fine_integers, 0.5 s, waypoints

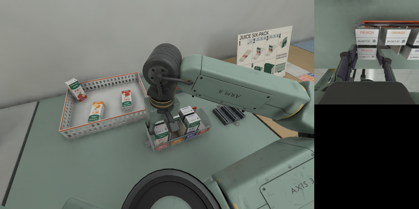R 454 67 943, 0 0 -100, 59 -81 0, 52. Base. Head 15 48. Camera 232 20 1324, 65 17 -74, 26 -97 0
45373,6656,94257,-29872,-9707,24,5209,0,0,0,2604,8361

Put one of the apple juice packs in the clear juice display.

45634,7624,100620,-30118,-8917,19,5208,-6,-18,0,2600,8337
